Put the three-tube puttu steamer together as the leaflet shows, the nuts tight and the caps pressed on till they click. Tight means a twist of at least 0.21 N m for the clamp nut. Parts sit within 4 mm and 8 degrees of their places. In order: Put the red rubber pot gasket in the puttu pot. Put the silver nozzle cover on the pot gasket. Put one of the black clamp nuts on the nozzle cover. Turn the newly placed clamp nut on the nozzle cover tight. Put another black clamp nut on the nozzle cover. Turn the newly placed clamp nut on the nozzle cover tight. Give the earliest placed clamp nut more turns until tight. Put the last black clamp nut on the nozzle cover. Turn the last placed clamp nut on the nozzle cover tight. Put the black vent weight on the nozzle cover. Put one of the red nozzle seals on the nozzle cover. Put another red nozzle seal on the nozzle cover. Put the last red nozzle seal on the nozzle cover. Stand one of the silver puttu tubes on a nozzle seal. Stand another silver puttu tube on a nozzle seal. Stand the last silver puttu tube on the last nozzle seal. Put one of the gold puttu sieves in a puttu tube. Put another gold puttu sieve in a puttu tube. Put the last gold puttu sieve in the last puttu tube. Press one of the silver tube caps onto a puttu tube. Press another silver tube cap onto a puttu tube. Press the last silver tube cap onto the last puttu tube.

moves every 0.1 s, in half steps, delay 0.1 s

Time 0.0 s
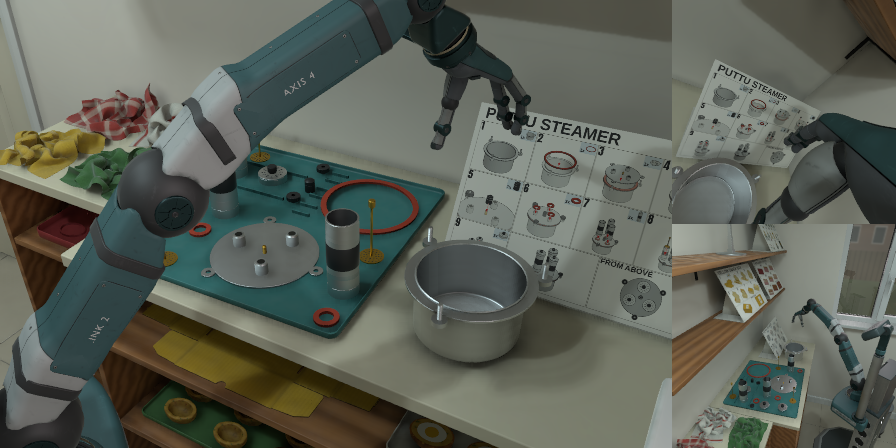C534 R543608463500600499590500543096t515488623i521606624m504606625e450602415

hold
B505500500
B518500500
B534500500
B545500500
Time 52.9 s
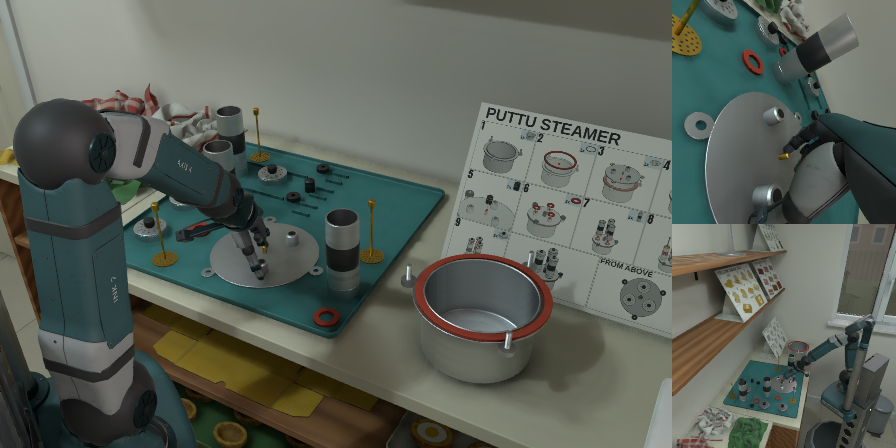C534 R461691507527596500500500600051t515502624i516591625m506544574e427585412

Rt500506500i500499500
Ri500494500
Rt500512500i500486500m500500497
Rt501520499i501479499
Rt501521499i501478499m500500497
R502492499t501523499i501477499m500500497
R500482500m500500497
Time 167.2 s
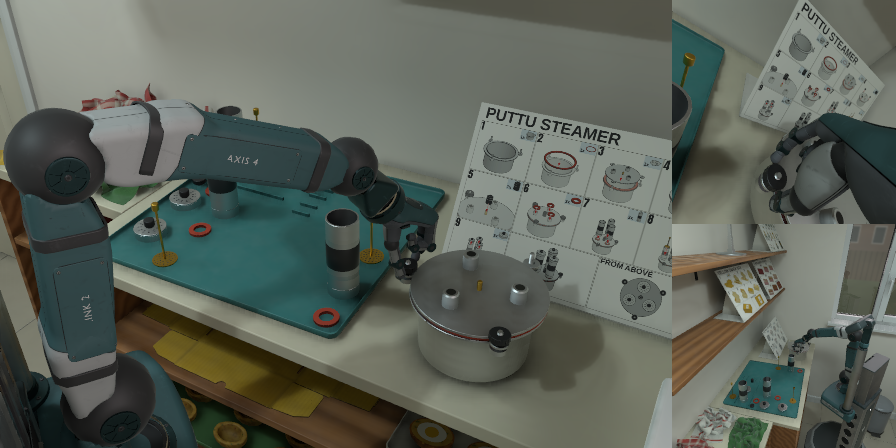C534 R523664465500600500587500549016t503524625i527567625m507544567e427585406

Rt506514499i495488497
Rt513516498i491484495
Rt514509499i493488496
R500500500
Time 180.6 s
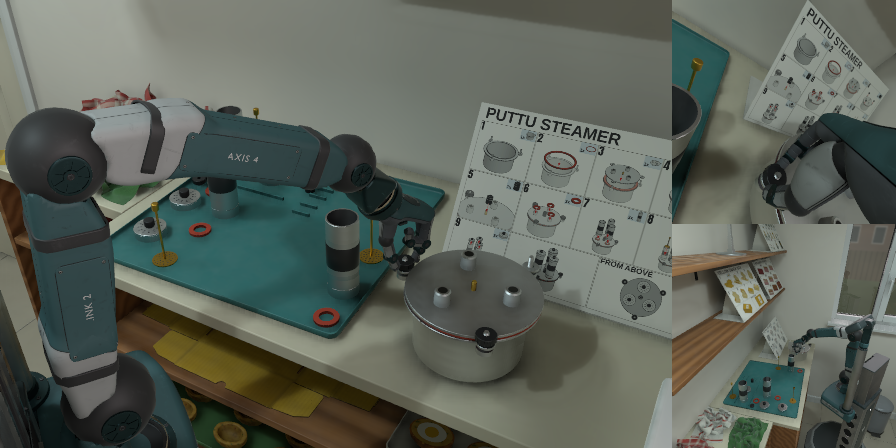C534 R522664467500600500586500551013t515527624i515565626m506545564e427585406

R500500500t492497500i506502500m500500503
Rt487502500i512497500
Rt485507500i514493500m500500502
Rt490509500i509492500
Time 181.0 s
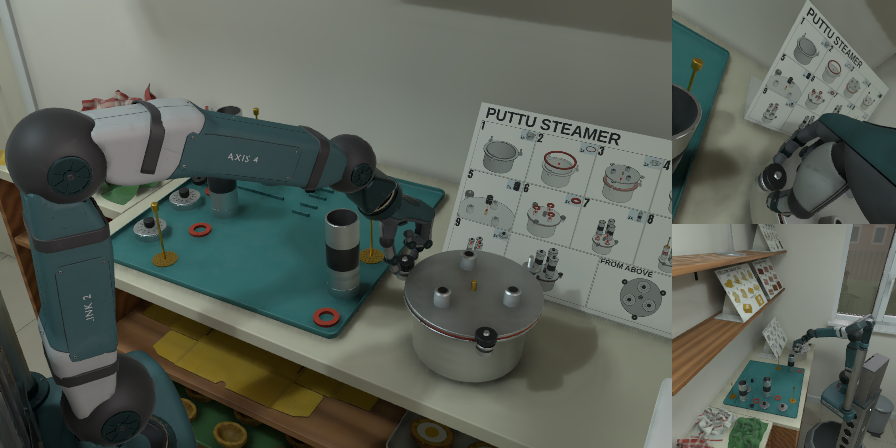C534 R522664467500600500586500551017t507524624i522568626m506545567e427585406

Rt500511500i502491499m500500502
Rt509514499i494487497
Rt513515498i492484495
Rt513509499i493488496
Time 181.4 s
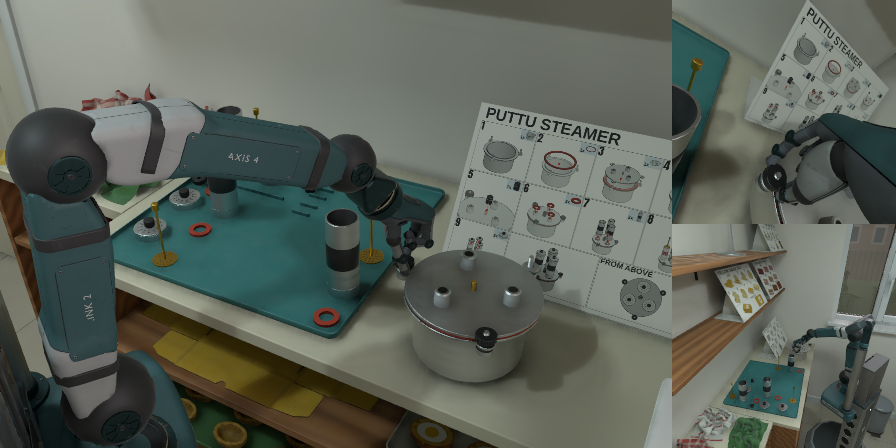C534 R522664467500600500586500551001t501536624i529559626m506545569e427585406

Rt513508499i493488495
Rt514509498
Rt515510497i493488494m500500501
Rt516511496i493488494
R502498496t517511496i493487494
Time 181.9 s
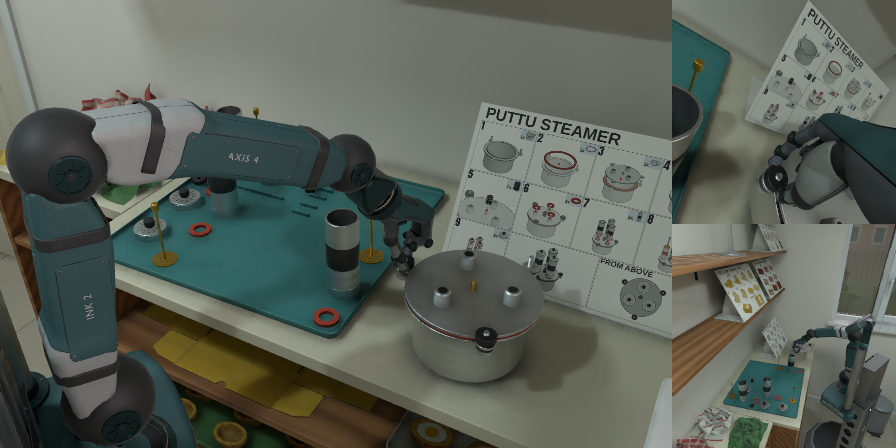C534 R522664468500600500586500552003t500534623i526560626m506545569e427585406

Rt519512497i494487495
Rt519513497i496486495
hold
Rt513494501i497503500
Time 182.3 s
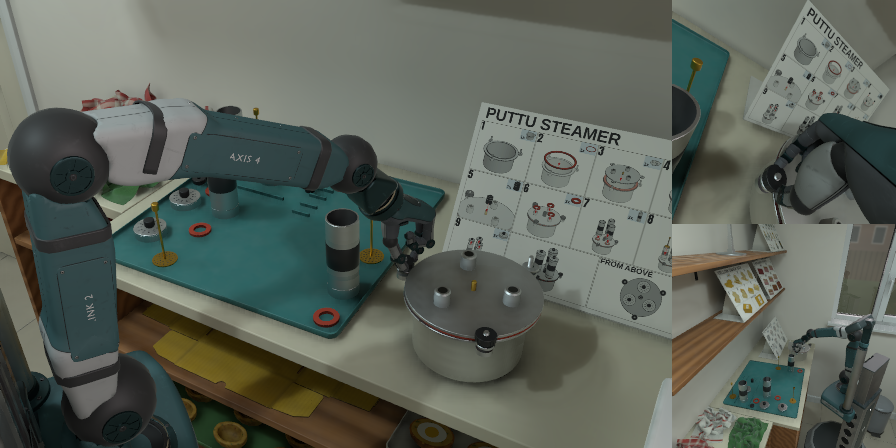C534 R523664468500600500586500552006t503533622i517562625m506545570e428585406

Rt512491501i498506500
Rt511491501i499506500
Rt500497501i504503500
Rt490501500i510499500
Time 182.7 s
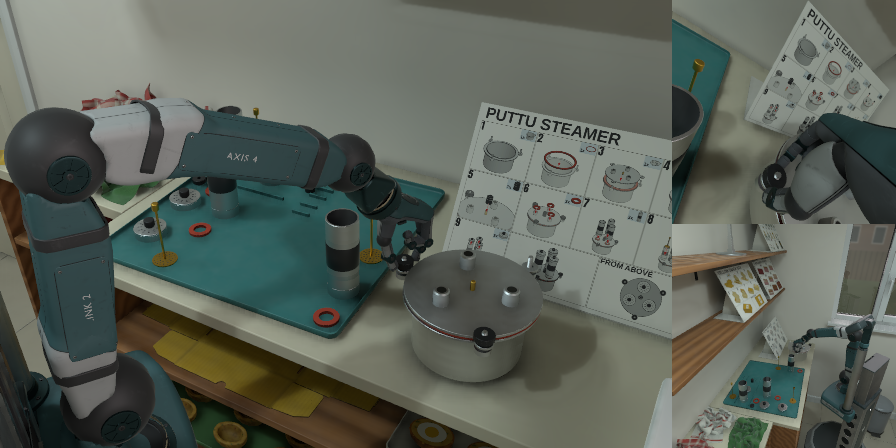C534 R522664468500600500586500552017t514525624i515568625m506545570e427585406

Rt485506500i514495500
Rt487508500i512493500
Rt496509500i505491499
Rt506513500i497488498
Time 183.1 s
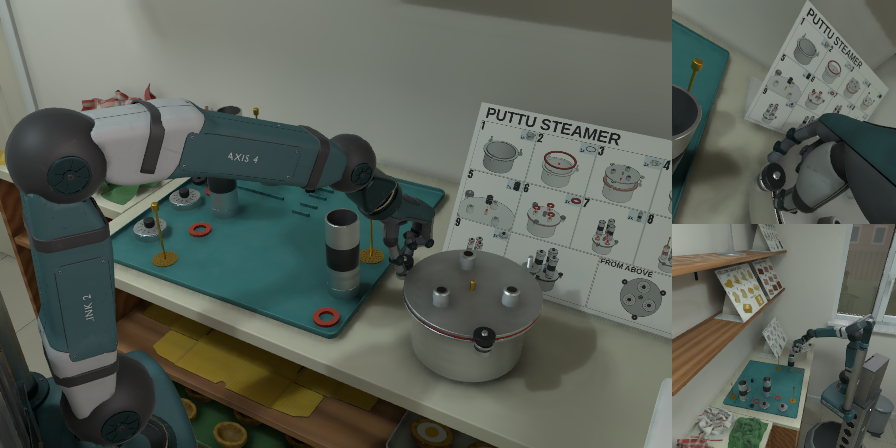C534 R522664467500600500586500551009t498529624i531563626m506545570e427585406

Rt512516498i492484495
Rt514509499i492486496
hold
Rt513508498i492487495
Ri492487494
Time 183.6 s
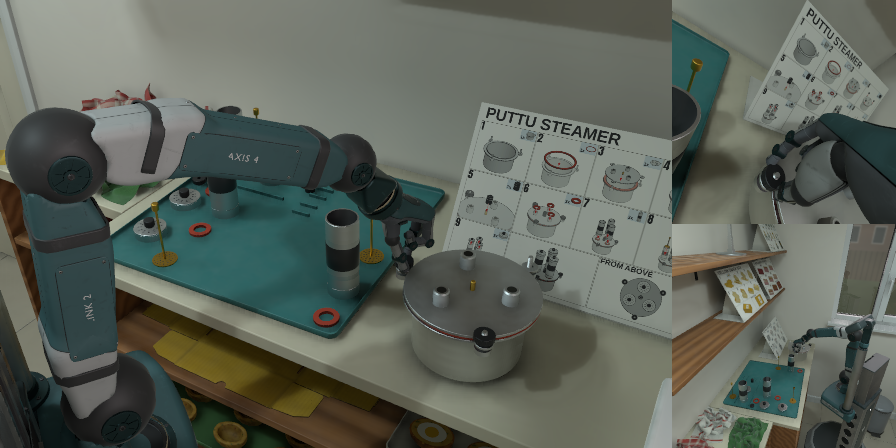C534 R523664467500600500586500551002t502535624i529559626m506545570e427585406

Rt515510497i492487494
Rt516511497i493487494
Rt516511496i494486494
Rt516512496
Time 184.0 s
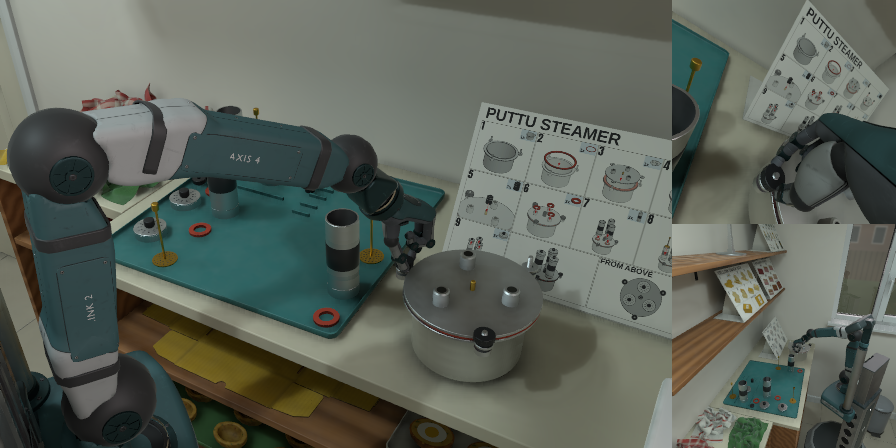C534 R523664467500600500586500551004t503534623i522562625m506545570e428585406

Ri497485495
Rt513511497i499486495
Rt512504499i499493497
Rt512494501i499503499
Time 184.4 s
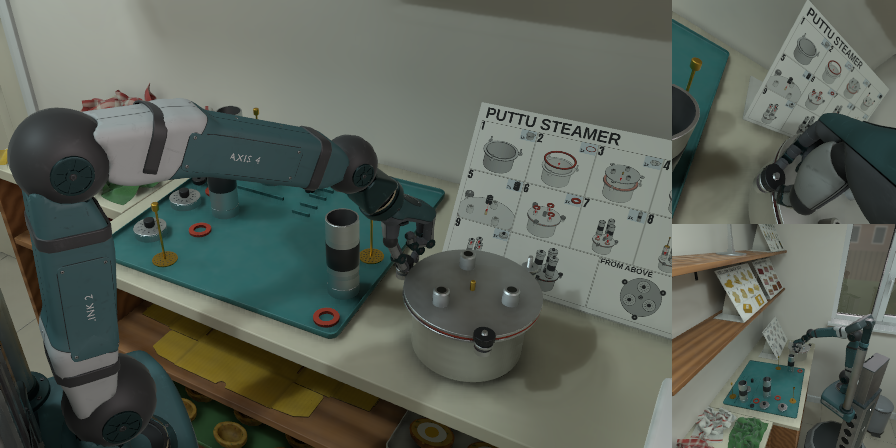C534 R523664468500600500586500551005t503533622i517562625m506545570e428585406

Rt511490502i498507500
Rt511492502
hold
hold
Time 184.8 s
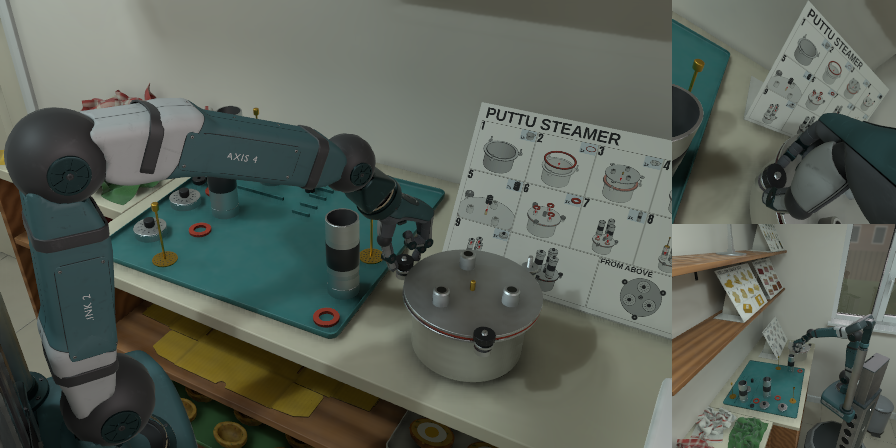C534 R522664468500600500586500551018t514524624i515569625m506545570e427585406

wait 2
Ri500501500m500500502
hold
Rt500498500i500504500m500500502
R497482503t500497500m500500502
R494456505500498500500
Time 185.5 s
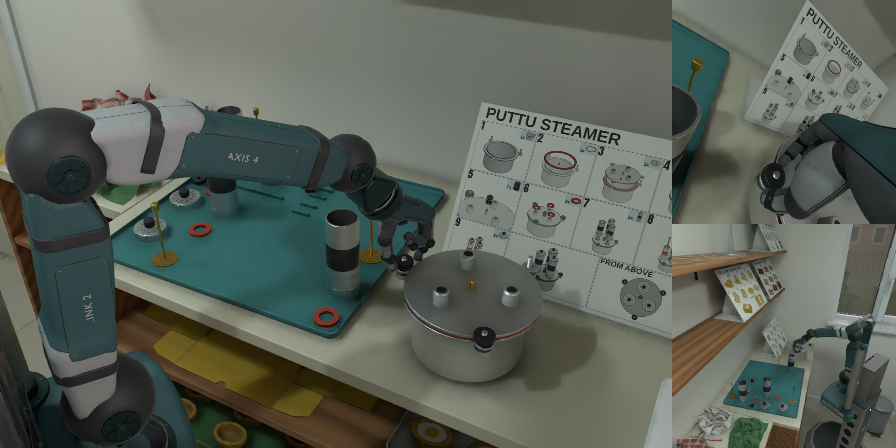C534 R522664467500600500586500551020t515523624i515571625m506544572e427585406

R476444527500490500500
R451450554500480500500m500499501
R436458575500474500500
R428464585500472500500
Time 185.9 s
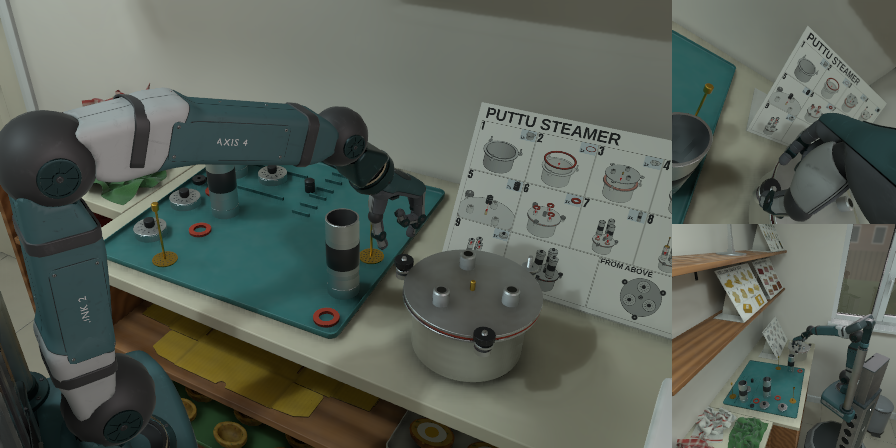C534 R518654473500600500582500557023t515520624i515573625m506544573e424585404

R426466589500470500500
R423468589500470500500
R422470590500472500500
R422470593500472500500
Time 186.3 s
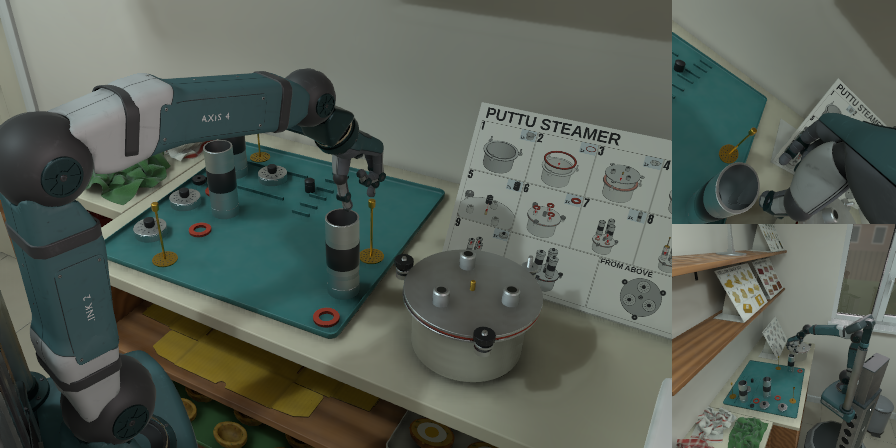C534 R503647489501600499569500573023t515520624i515573625m507544574e424585404

R420472594500472500500
R419474593500472500500
R419480593500472500500
R419486593500472500500
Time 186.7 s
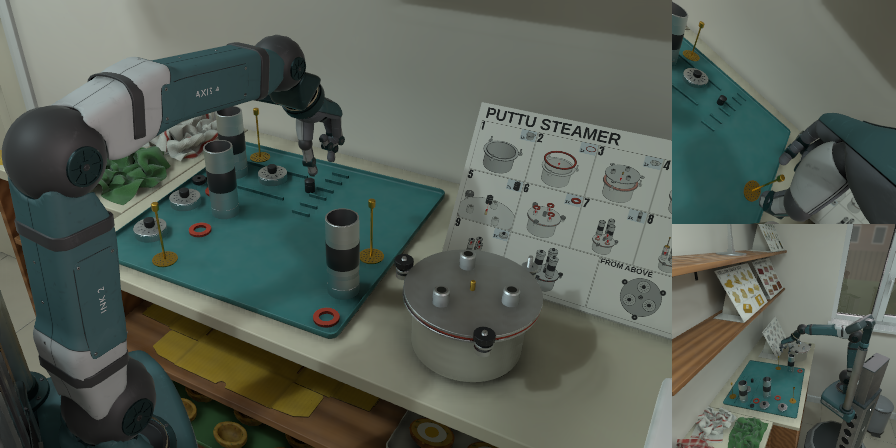C534 R490641505502600499555500584023t515520624i515573625m507544574e427585408

R417492594502474499500
R416496592502474499500
R416502592500476500500
R418508591500478500500
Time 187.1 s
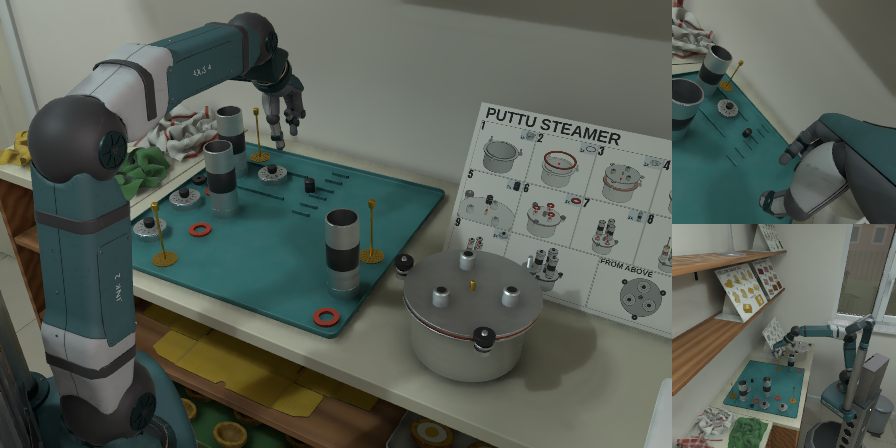C534 R473638526504600499535500594023t515520624i515573625m507544574e429586417

R418514591502478499500
R416520590502478499500
R418524588502480499500
R419528587502482499500
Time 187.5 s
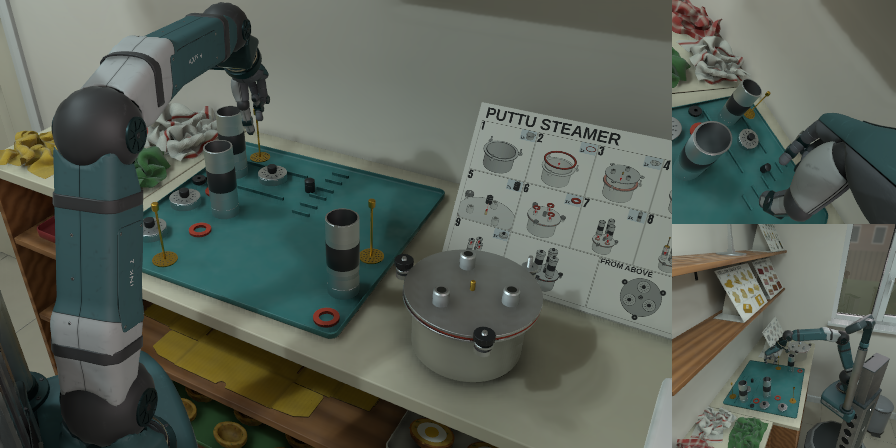C534 R457641544504600499519500598023t515520624i515573625m507544574e431589430

R419532587502482499500
R421534586502482499500
R422542581502484499500
R424552577502484499500
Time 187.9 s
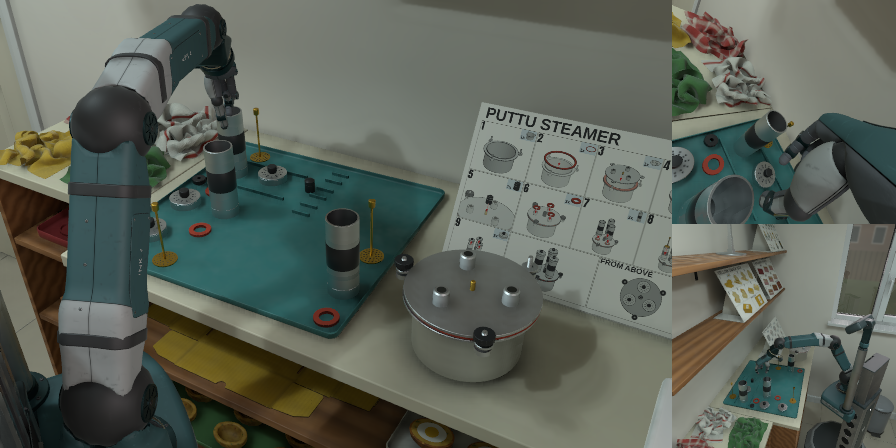C534 R441646562505600499506500600023t515520624i515573625m507544574e429596445

R429566568502484499500
R435582557502486499500
R448594541503488497500
R459602526503490497500
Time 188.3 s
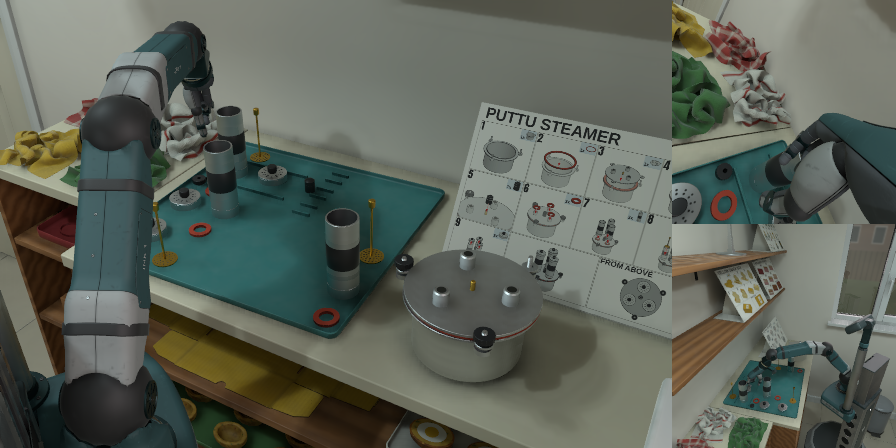C534 R429657575507600500496501600023t515520624i515573625m507544574e426605459

R468590515502492499500
R477570507502494499500
R486540505
R493518501
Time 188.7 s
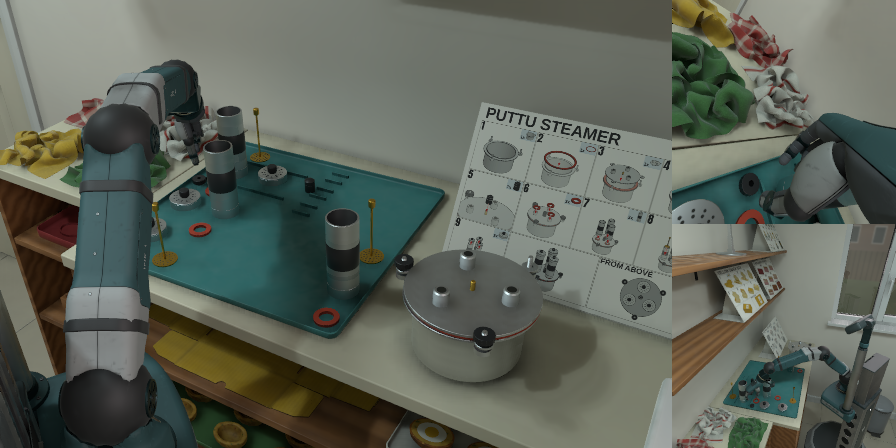C534 R421678580508600501488500599023t515520624i515573625m507544574e424610464

hold
hold
R504516502498502501500t500502500i500498500
R507532502498506504500t501504500i501497500
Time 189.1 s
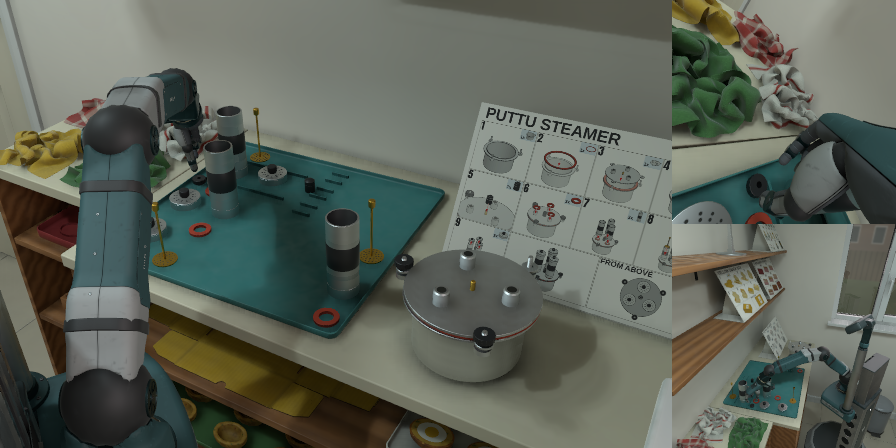C534 R420680580508600502488499599023t515520624i515573625m507544574e423610465

R504538502t501512498i501488498m500500498
R502534499t500505499i500495499m499500500
R500532500t500497501i500503501m500500501
R501530502i499506501
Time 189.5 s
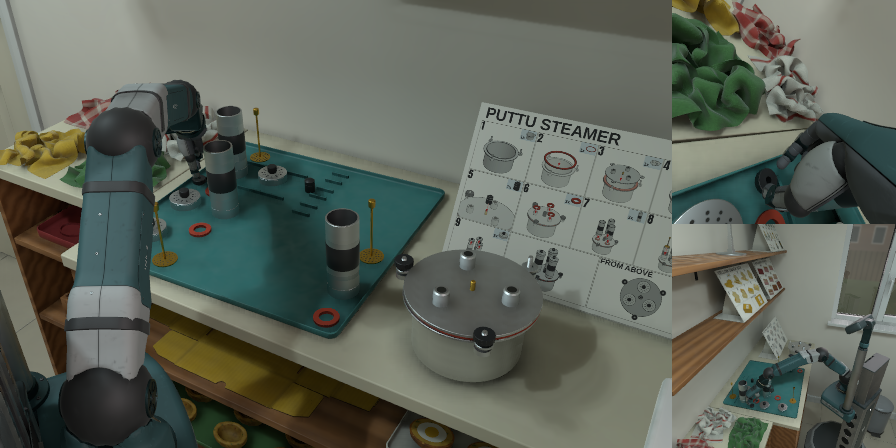C534 R420687581507600501491500600011t516528623i516565624m506543573e424612466

R500518500
hold
hold
hold
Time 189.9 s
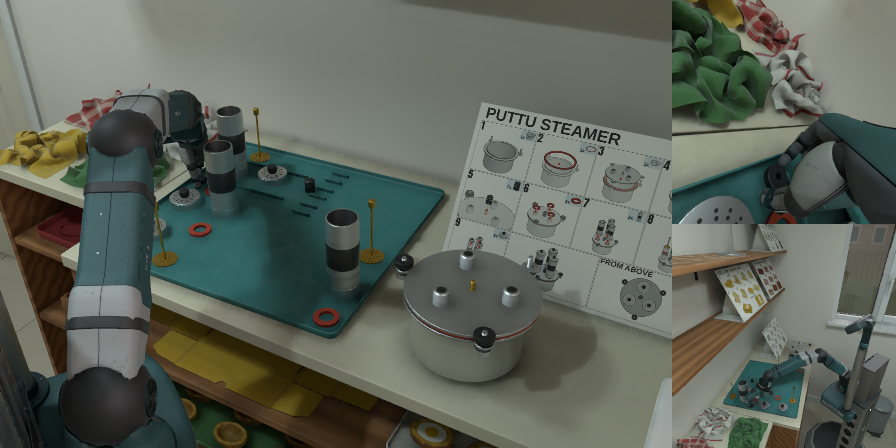C534 R420691581507600501491500600019t515523625i515571625m507543574e424613467

R501502502
R503504500
hold
hold
hold
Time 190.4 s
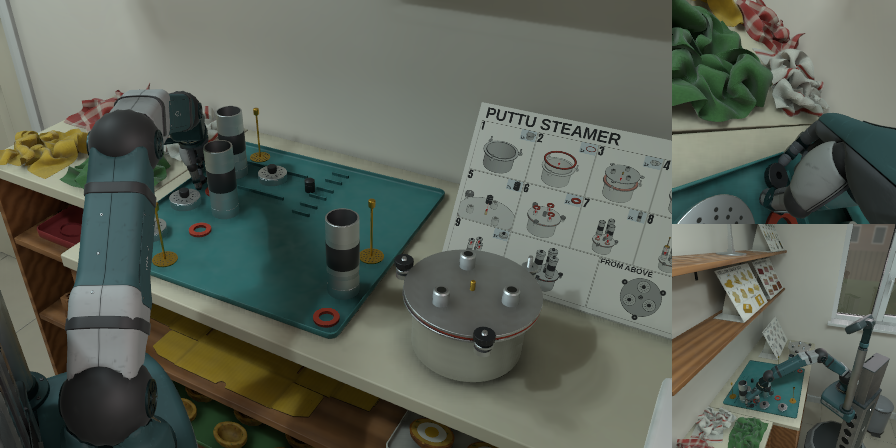C534 R421692581507600501491500600020t515522625i515571625m507543574e424613467

Rt500507500i500496501
hold
Rt500507500i500495500
Rt500506500i501492500
Rt500503499i501495499
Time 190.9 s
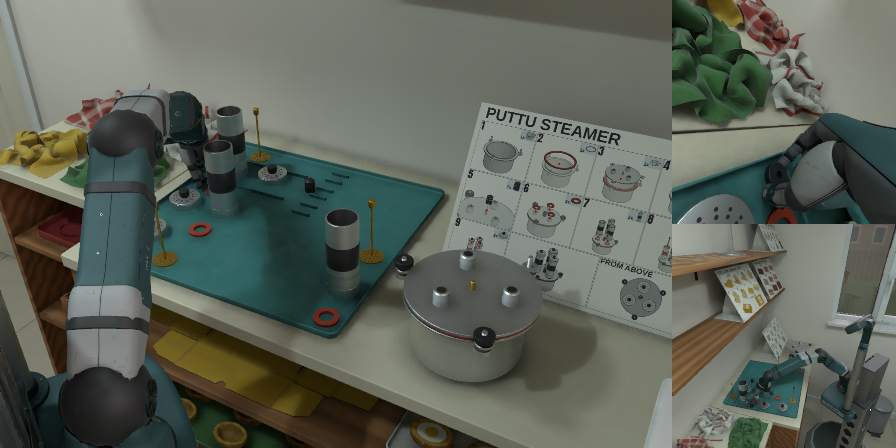C534 R421691581507600501491500600013t515528625i515568626m507543574e424613467

Rt500507498i501491498m500500498
Rt500511496i501488496m500500497
Rt501512497m500500497
R502488499m500500497
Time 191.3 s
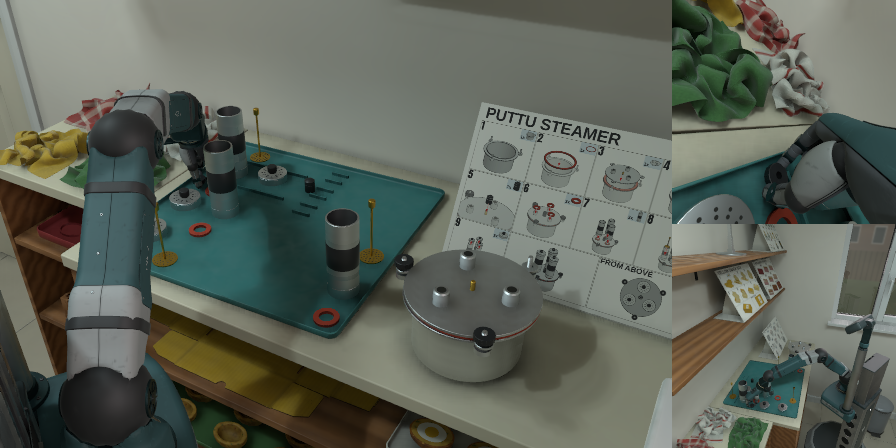C534 R421692581507600501491500600011t515528625i515565626m507544572e424613467

R500466497t501511497m500500497
R506436492500502500500m500500497
R512412487
R520398480500504500500m500500497
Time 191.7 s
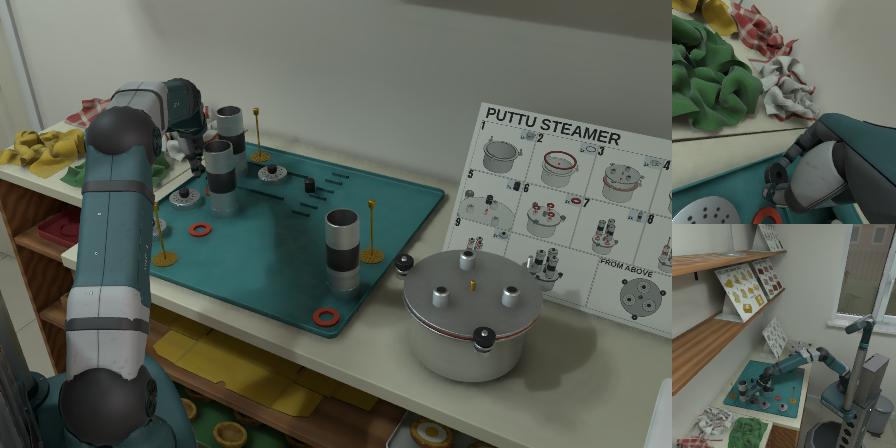C534 R421682580507600501491500600011t516528624i515565625m507544569e424611465

R521392476500504500500
R532394469500506500500m500500497
R542402463497508500500
R558416454497510500500m500500497
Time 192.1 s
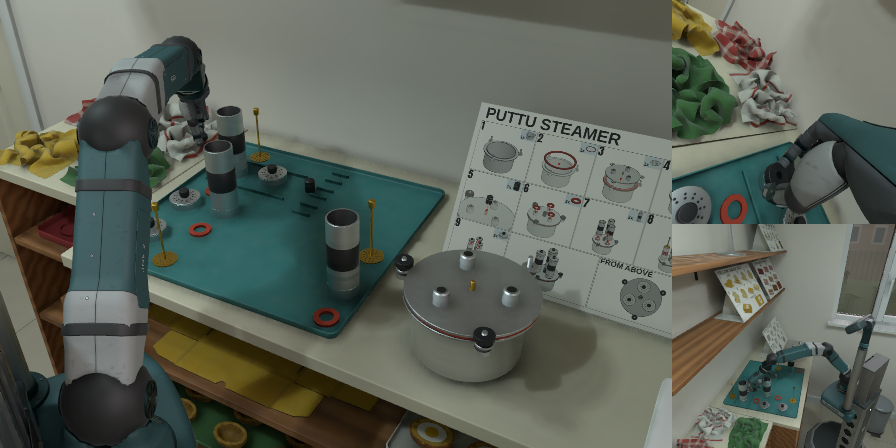C534 R426663575507600501494499600011t516529624i515565625m507544566e425604458

R576436447497512500500
R589458441497516500500
R595482438496518501500m500501499
R599496437494518500500
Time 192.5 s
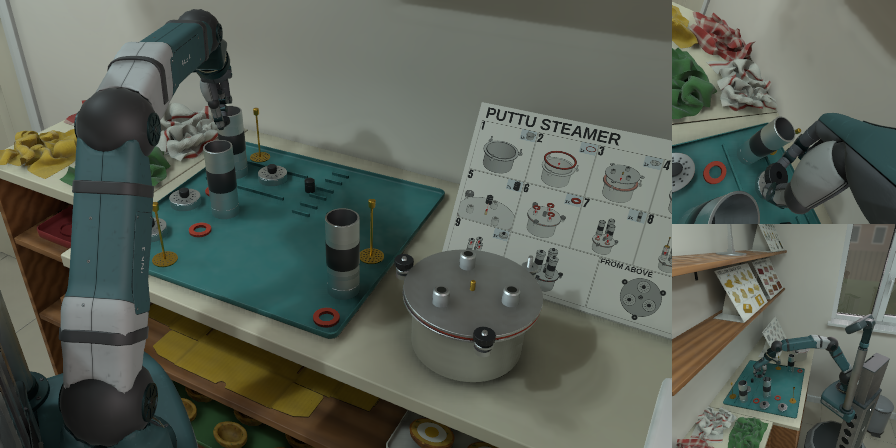C534 R442649563506600499505501600011t516529624i515566625m507544563e429597448

R602504437494518500500
R602506437494520500500
R602506437496520501500
R603506436496520501500
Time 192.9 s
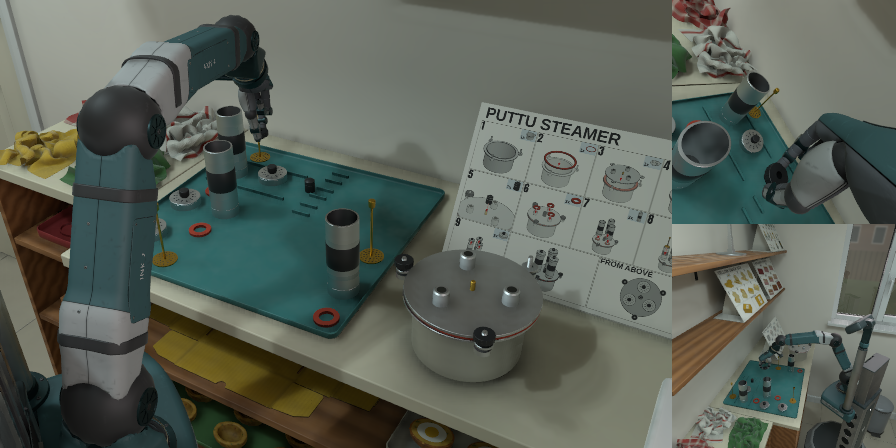C534 R462649550505600494519504598011t516529624i515566625m507545562e433593439

R602506434496522501500
R602506434496522501500
R602506434496522501500
R604506433497522500500
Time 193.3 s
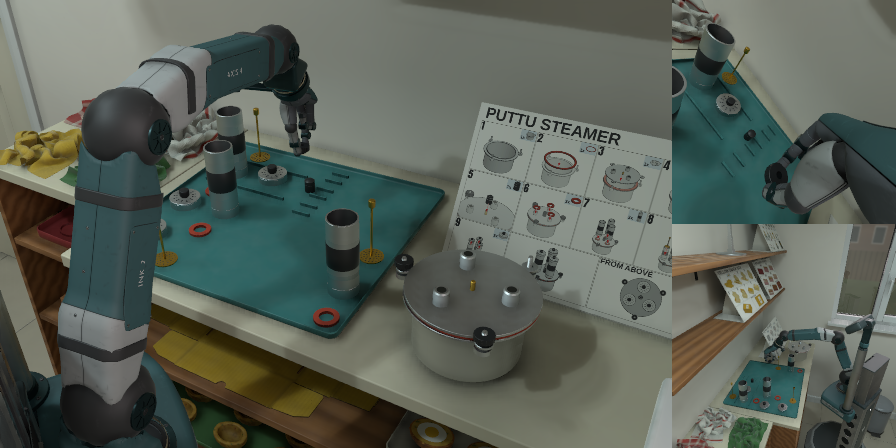C534 R482651536503600491534507594011t516529624i515566625m507545562e437591433

R602508431497522500500
R601508430497522500500
R600506428499522498500
R601506427500524500500
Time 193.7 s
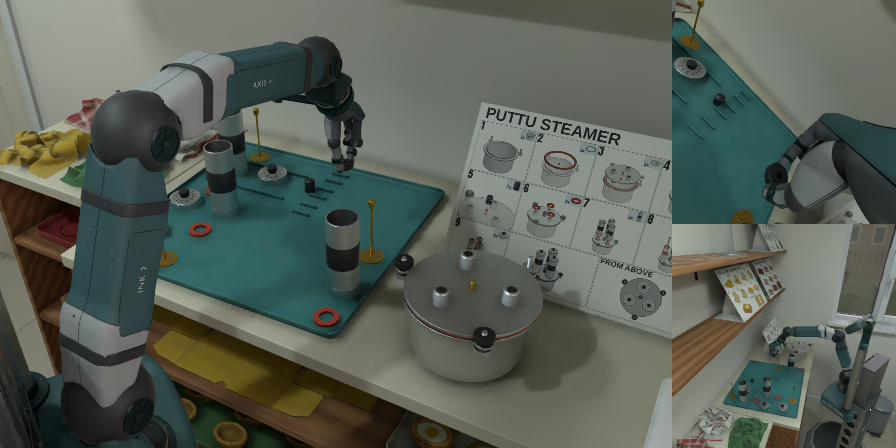C534 R502652523501599489549509587011t516529624i515566625m507545562e441590429

R600506426502524499500
R597508425502522499500
R596506424500522497500
R597506423502524496500
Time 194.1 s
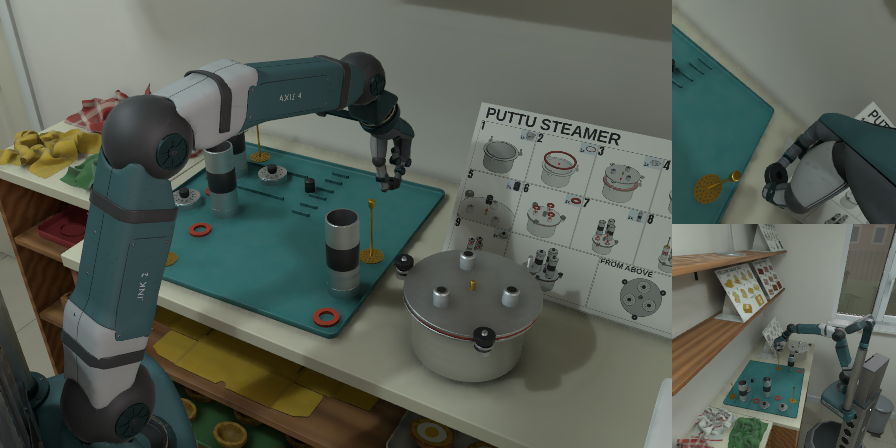C534 R522654508500599490563508577011t516529624i515566625m507545562e445590426

R597508423503524497500
R594508422502522496500
R594508422502522496500
R593508421503522495500
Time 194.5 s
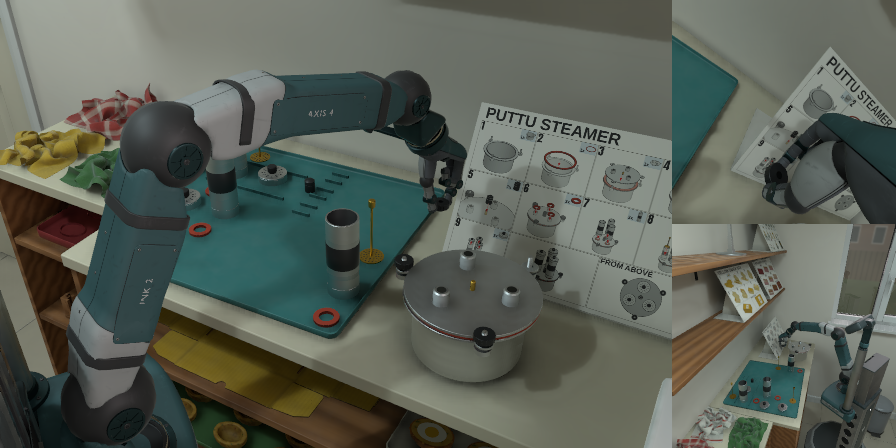C534 R541655493500600492575505566011t516529624i515566625m507545562e450591424

R593508421503522495500
R591506422502520496500
R590508424502520496500
R578506431502518496500
